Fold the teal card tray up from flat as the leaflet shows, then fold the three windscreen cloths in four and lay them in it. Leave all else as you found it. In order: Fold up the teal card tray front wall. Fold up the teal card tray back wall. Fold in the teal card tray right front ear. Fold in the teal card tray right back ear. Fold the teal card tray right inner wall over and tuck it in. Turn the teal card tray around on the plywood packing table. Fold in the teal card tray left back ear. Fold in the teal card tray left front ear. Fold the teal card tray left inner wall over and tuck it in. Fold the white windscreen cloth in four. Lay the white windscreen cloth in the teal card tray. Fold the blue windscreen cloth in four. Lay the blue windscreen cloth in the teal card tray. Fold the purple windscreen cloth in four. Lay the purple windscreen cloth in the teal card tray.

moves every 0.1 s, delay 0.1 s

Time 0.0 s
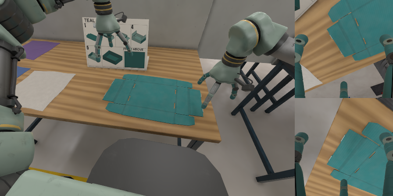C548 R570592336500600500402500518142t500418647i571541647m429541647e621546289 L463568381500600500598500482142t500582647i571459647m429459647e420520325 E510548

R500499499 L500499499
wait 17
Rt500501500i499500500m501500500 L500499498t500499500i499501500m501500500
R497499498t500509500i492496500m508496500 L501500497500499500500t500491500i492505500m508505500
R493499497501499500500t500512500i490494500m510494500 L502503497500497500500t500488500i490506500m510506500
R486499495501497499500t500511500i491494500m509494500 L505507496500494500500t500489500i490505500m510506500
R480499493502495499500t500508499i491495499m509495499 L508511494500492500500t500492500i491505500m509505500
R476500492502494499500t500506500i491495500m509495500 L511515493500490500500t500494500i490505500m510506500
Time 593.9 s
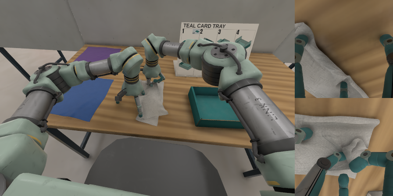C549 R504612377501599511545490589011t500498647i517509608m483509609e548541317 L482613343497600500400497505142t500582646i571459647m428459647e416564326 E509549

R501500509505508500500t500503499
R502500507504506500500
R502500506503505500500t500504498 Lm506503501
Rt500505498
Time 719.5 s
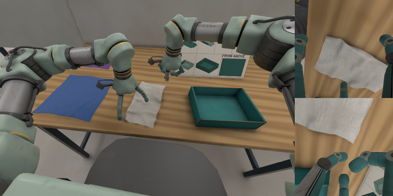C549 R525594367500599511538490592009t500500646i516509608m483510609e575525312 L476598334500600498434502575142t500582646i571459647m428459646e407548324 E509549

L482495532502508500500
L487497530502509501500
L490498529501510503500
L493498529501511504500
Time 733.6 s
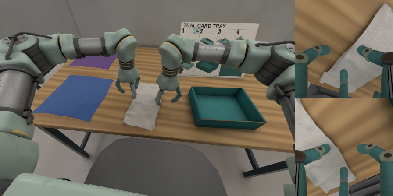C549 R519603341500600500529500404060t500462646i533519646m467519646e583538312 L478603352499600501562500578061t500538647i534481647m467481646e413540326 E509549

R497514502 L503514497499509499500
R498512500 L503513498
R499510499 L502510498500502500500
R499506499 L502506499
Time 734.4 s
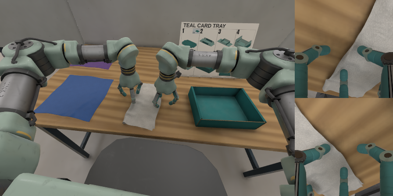C549 R518608342500600500525500403060t500462646i533519646m467519646e582542313 L479608351500600500570500571061t500538647i534481647m467481646e413543326 E509549

R499499499
R498500500500499500500 L501499499
R496501501500498500500 L501501500
R494502502500497500500 L501502500500499500500
R493503503500497500500 L501504501
R494504503500497500500 L500504500
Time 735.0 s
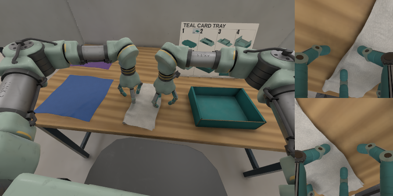C549 R517609343500600500527500404060t500462646i533519646m467519646e580542314 L479609351500600500570500572061t500538647i534481647m467481646e414544326 E509549

R495505502500497500500 L500505500500499500500
R497506500 L500506499
R499507499 L500507499
R500508499 L500508499
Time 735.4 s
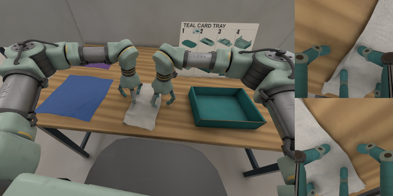C549 R515611343500600500530500404060t500462646i533519646m467519646e578544314 L479611351500600500569500572061t500538647i534481647m467481646e414545326 E509549

R501507499 L501507499
R501505499 L501505499
R501503499
Rt500500501
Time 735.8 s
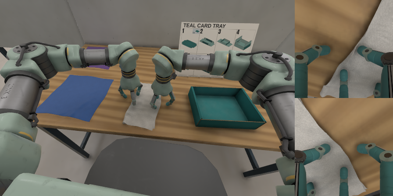C549 R515613343500600500530500405060t500461646i533519646m467519646e578545314 L479612351500600500569500572061t500538647i534481647m467480646e414546327 E509549

Lm500500501
Rm499501501
Lt500501500m500501501
hold
Rt500504500i497498500m502498501 Lt500496500i496502500m503502501
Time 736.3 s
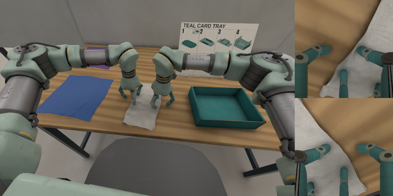C549 R515613344500600501530501405060t500462647i533519646m467519646e579545315 L479613352500600500569500572061t500538646i534481647m467480646e414546327 E509549

Rt500505500m503498501 Lm504503500
R500503499t500505500i496498501 L501503499t500495500i496502500
Rt500505500i496498501m504497501 L501503499t500495500i496502500m504503500
R499503500t500505500i496498500m504497500 L502503499i496502500m504503500
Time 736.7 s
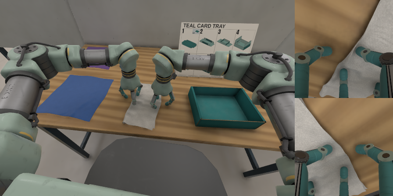C549 R515612344499600500530500405053t500467647i529517647m469519646e578545315 L479613352500600500569500572053t500534646i529483647m469482646e414546327 E509549

R499503500t500505500i495497500m504497500 L502502498t500495500i496503500
R499503500t500505500i495497500m504497500 L502502498t500495500i496503500m503503500
R499503499t500505500i495497500m504497500 L502502498i496503500m503503500
R499503499t500505500i495497500 L502502498t500496500i496502500
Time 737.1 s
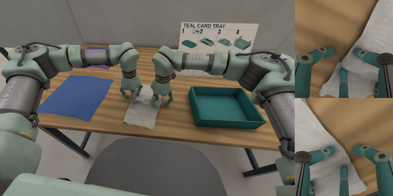C549 R514613344500600500530501404042t500473647i524514647m473516646e578545315 L480613352500600500569500572043t500528646i525486647m473484646e414546327 E509549

R499503499t500505500i495497500m503497501 L502502498t500496500i495502500m503502501
R499503499t500505500i495497500m503497501 L502502498t500496500i495502500m503502501
R499503499t500505500i495497499m503497500 L502502498t500496500i496502500m503502501
R499503499t500505500i495497499m503497500 L502503498t500496500i496503500m503503500
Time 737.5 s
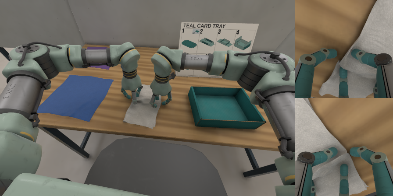C549 R514612344500600500530501405031t500478646i518510647m477514646e577545315 L481613351500600500569500572034t500524646i519489647m476485646e415546327 E509549

R499503499t500505500i495497500m503497500 L502503499t500496500i496503500m503503500
R499503499t500504500 L502503499t500496500i496503500m503503500
R499503499t500504500i496498500m503498500 L502502498t500496500i495502500m503503500
R499503499t500504501i495497500m503498501 L502502498t500496501i495502500m503503501
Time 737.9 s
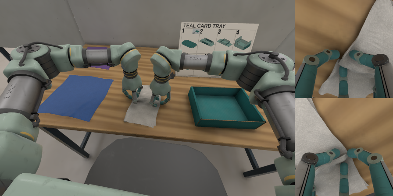C549 R513613344500600501530501405021t500484646i513508647m480512646e577545315 L481613352500600500569500572025t500520646i515492647m480487646e415546328 E509549

R498503499t500504501 L502502497t500496501i495502500
Rt500504500i495497500m503498501 Lt500496501i495503500m503503501
R498503499t500505500i495497500m503497500 L502503498t500494500i495503500m504503500
Rt500505500i495497500m503497500 L502503498t500494500i495503500m504504500
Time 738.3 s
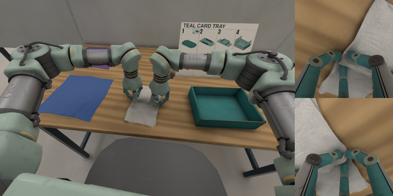C549 R512612345500600501530501405012t500488647i508505647m483511646e576545315 L482612351500600500569500572015t500515647i510494647m483489647e416546328 E509549

Rt500505500i495497499m503497500 Lt500494500i495503500m504504500
Rt500499500i494496499m503497500 Lt500500499i494504499m504504500
Ri493495498m504496500 Li493504499m505504500
Rt500499499i497498498m504496500 Li497502498m503503499
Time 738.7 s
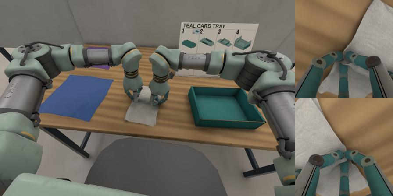C549 R512612345500600501530501404008t500489647i506504648m486509647e575545315 L482612351500600500569500572010t500514647i508496649m486492647e416546328 E509549

Rm504496500 Lt500489496i488506492m510506494
Rm502498500 Lt500481492i480511485m518510488
Rt500508497i488492493m509494495 Lt500477488i474514479m524513483
Rt500515493i479487486m517489489 Li475514480
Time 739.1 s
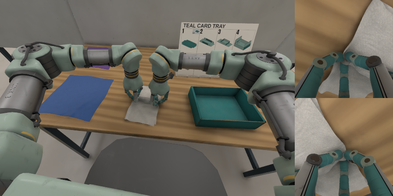C549 R512612345500600500530500405006t500488647i505504647m488508647e575545315 L482613351500600500569500572005t500511646i506496647m488493646e416546328 E509549

Rt500520488i473484479m523486483
Rt500519489 Lm522513485
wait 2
R501499498 L500499498
R501494498 L500494498
R501485498 L500484498
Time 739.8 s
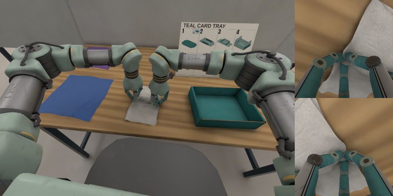C549 R512612345500600500530500404003t500490646i505503647m489507646e575545315 L482612351500600500569500572005t500511646i505496647m488493646e416546328 E509549

R501474498 L500474498
R500465498 L500465498i476515481
R500461498 L500461498
R500459499 L500459498
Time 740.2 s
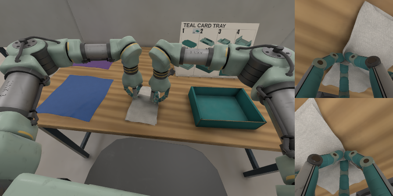C549 R514606345500600500529500404003t500490646i505503647m489507646e577541315 L484606351500600500569500572004t500511646i505496647m488494645e418542328 E509549

R501459499 L501459499
R501459499 L501459499
R501459499e498477496 L501459499
R500459498e497478496 L501460499
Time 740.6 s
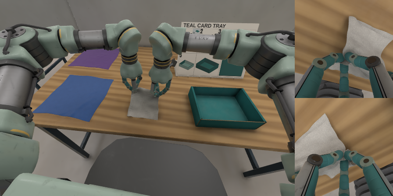C549 R512592344500600500530500404003t500490646i505503647m489507646e575531313 L482592351500600500569500572004t500511646i505496647m488494645e416533326 E509549

R500460498500499500500e496479496 L501460498500499500500
R501461498500497500500 L501461497500497500500
R502462497500495500500 L502462495500495500500
R504463495500493500500 L503463490500492500500
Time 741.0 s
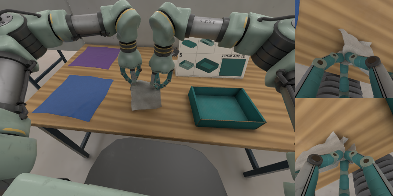C549 R512581344500600500532500405003t500490646i505503647m489507646e575524312 L482581350500600500568500574004t500511646i505496647m488494645e417526325 E509549

R505463494500491500500 L505463486500491500500
R507465492500491500500 L507464482500491500500
R508467492500491500500 L508467480500491500500
R507473492500492500500 L507473482500493500500
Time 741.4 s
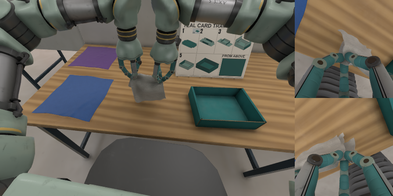C549 R514570342500600500540500408003t500490646i505503647m489507646e576517309 L484570346500600500561500580004t500511646i505496646m488494645e418520323 E509549

R506480494 L505480485500494501500
R504488496500496500500
L502493495
R501497498
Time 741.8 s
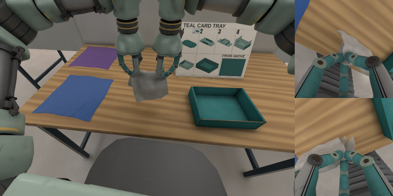C549 R515566341500600500545500411003t500490646i505503647m489507646e576513308 L485566343500600500556500583004t500511646i505496646m488494645e419517322 E509549

hold
hold
hold
hold
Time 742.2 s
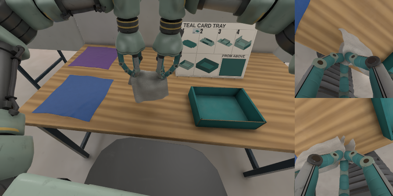C549 R515566341500600500545500411003t500490646i505503647m489507646e576513307 L485565343500600500556500583004t500511646i505496646m488494645e419516322 E509549

hold
hold
hold
hold
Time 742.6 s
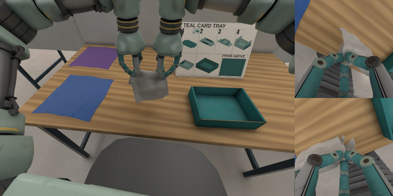C549 R515566341500600500545500411003t500490646i505503647m489507646e576513307 L485565343500600500556500583004t500511646i505496646m488494645e419516322 E509549

hold
hold
hold
hold
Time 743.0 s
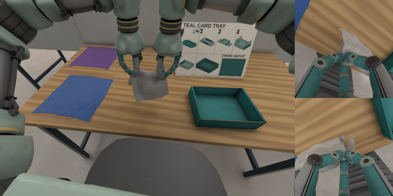C549 R515566341500600500545500411003t500490646i505503647m489507646e576513307 L485565343500600500556500583004t500511646i505496646m488494645e419516322 E509549

hold
hold
hold
hold
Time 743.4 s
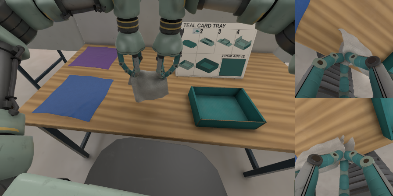C549 R515566341500600500545500411003t500490646i505503647m489507646e576513307 L485565343500600500556500583004t500511646i505496646m488494645e419516322 E509549

hold
hold
hold
hold
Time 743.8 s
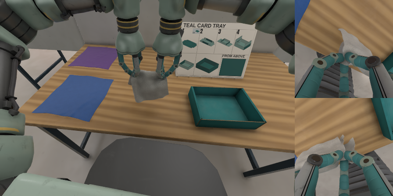C549 R515566341500600500545500411003t500490646i505503647m489507646e576513307 L485565343500600500556500583004t500511646i505496646m488494645e419516322 E509549

hold
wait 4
R504496502 L503497501501500500500
R507494505 L507494505
R513489511501500500500 L513489511502500500500
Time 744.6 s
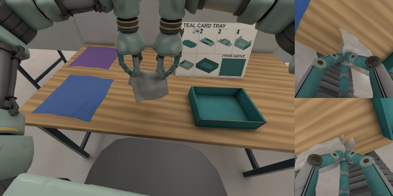C549 R515565341500600500545500411003t500490646i505503647m489507646e577513307 L485565343500600500556500583004t500511646i505496646m488494645e420516322 E509549

R518486516502500500500 L519486516
R522483520 L522483519502500500500
R523482521503500500500 L523483520502500500500
R520484518 L520484518503500499500
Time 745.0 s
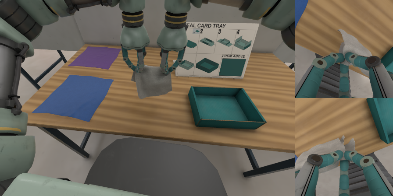C549 R520562346500600501545501411003t500490646i505503647m489507646e578510306 L490562348500600501556499583004t500511646i505496646m488494645e427513323 E509549

R515487513 L516487514
R509491508 L510491508
R504494503501500500500 L505495503501500500500
R502497501
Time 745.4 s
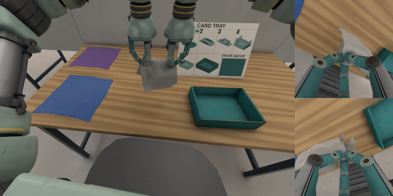C549 R525558351500600503545503411003t500490646i505503647m489507646e578509305 L495558353500600504556497583004t500511646i505496646m488494645e431511323 E509549

hold
hold
L500499499
hold
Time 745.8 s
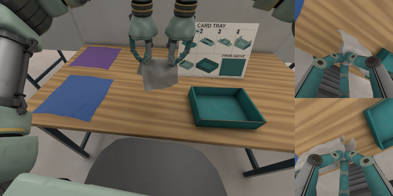C549 R525558351500600504545503411003t500490646i505503647m489507646e579509305 L495558353500600504556497583004t500511646i505496646m488494645e431511323 E509549

hold
hold
hold
B500495500
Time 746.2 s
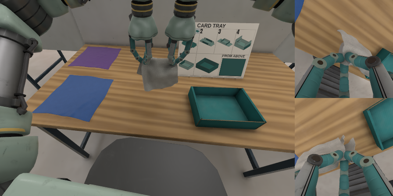C549 R525558351500600504545503411003t500490646i505503647m489507646e579509305 L495558353500600504556497583004t500511646i505496646m488494645e431511323 E509549

B500484500
B500470500
B500457500
B500447499
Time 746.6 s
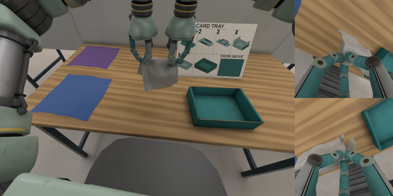C549 R533563355501600504545503411003t500490646i505503647m489507646e591513307 L503563357501600504557497582004t500511646i505496646m488494645e443515327 E509549

B500438499
B500433499
B500430500
B500432500
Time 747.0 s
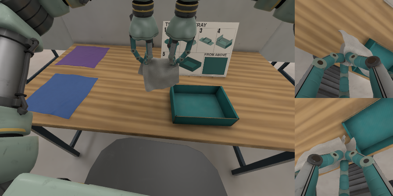C548 R533561352500600504545503411003t500490646i505503647m489507646e590512304 L503561353500600504556497583004t500511646i505496646m488494645e442514323 E509549

B500436500
B500442499
B500451499
B500463500
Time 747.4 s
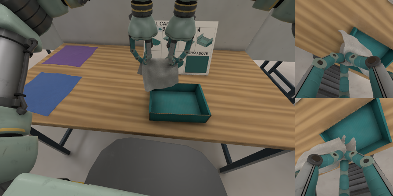C549 R527564350500600504544503410003t500490646i505503647m489507646e582515302 L497564351500600504557497582004t500511646i505496646m488494645e435517322 E509549

B500477500
hold
hold
hold
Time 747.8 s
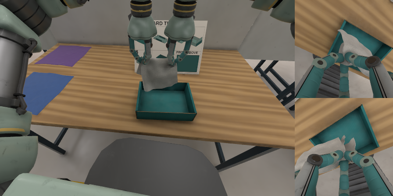C548 R525559351500600504544503410003t500490646i505503647m489507646e577510305 L496559353500600504557497582004t500511646i505496646m488494645e430512324 E509549

hold
hold
hold
hold
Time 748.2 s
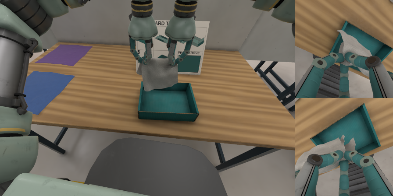C549 R526560352500600504544503410003t500490646i505503647m489507646e579511304 L496560353500600504557497582004t500511646i505496646m488494645e432513324 E509549

hold
hold
hold
hold
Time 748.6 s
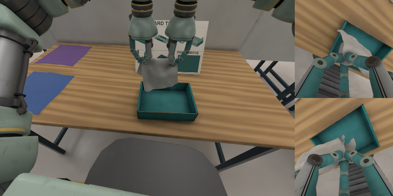C549 R525560352500600504544503410003t500490646i505503647m489507646e578511304 L495560354500600504557497582004t500511646i505496646m488494645e431513324 E509549

hold
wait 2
R504499501 L504499501
R509499504501500500500 L509498504501500500500
R518498511502500500500 L518498511502500500500
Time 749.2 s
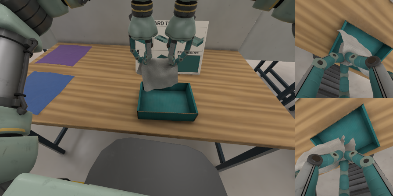C549 R525560352500600504544503410003t500490646i505503647m489507646e579511304 L496560354500600504557497582004t500511646i505496646m488494645e432513325 E509549

R525498517 L525498517
R529498523503500500500 L529498523503500500500
R528498527503500500500 L528499527503500500500
R522499531504499500500 L523499530504499500500
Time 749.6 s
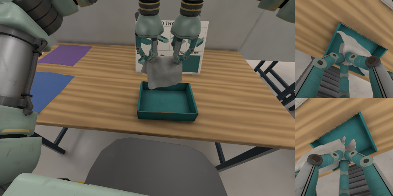C549 R532560357500600506544505410003t500490646i505503647m489507646e581511304 L503560359500600506557495582004t500511646i505496646m488494645e442512326 E509549

R516499533504499499500 L517499532505499500500
R510501537505499499500 L510501537506499499500
R506503541506500499500 L506503540506500499500
R504506542507500499500 L503506542507500499500
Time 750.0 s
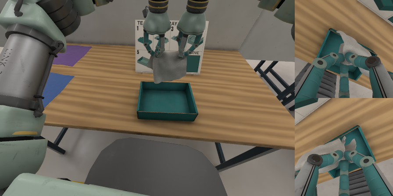C549 R537560368500600509545508411003t500490646i505503647m489507646e576512306 L508560369500599510556492582004t500511646i505496646m488494645e450513326 E509549

R502509540507500500500 L502509540506500500500
R501514531506500500500 L501514532506500500500
R501520522505500500500 L500519522
R500529513 L500528513
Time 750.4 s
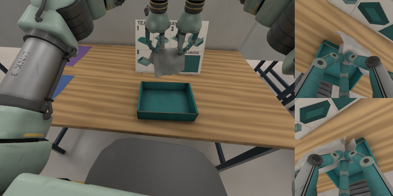C549 R538563380501599516545514412003t500490646i505503647m489507646e571517309 L509563382501599516556487582004t500511646i505496646m488494645e456517327 E509549

R500536507 L499536507502500500500
R500538500500500500500 L499539500501500500500
R500536493 L499537493500500500500
R499531481498500500500 L499530481498500500500
